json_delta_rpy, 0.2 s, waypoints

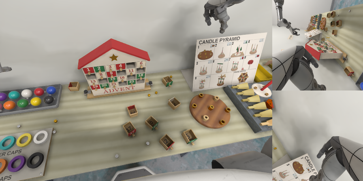R 585 -419 391, 5 -46 -89, 99 16 -3, 34, tips 13 16 134, 16 86 135, 7 47 80, -11 43 71. L 537 397 340, 68 -10 -72, 12 99 -3, 34, tips 13 -16 134, 16 -85 136, 7 -47 80, -11 -43 71. Base. Camera 127 -13 659, 59 -11 -80, -18 -98 0

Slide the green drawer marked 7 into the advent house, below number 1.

{"right": {"position": {"x": -5.8, "y": 40.2, "z": -36.2}, "rotation": {"roll": 15.6, "pitch": 4.1, "yaw": -9.1}, "thumb": {"thumb_x": 0.2, "thumb_y": 0.0, "thumb_z": 0.0}, "index": {"index_x": 0.0, "index_y": -0.1, "index_z": 0.0}, "middle": {"middle_x": 0.0, "middle_y": 0.0, "middle_z": 0.1}, "ring": {"ring_x": 0.0, "ring_y": 0.2, "ring_z": -0.3}}, "left": {"thumb": {"thumb_x": 0.3, "thumb_y": 0.3, "thumb_z": 0.0}, "middle": {"middle_x": 0.0, "middle_y": 0.0, "middle_z": 0.1}, "ring": {"ring_x": 0.4, "ring_y": -0.6, "ring_z": 0.0}}}
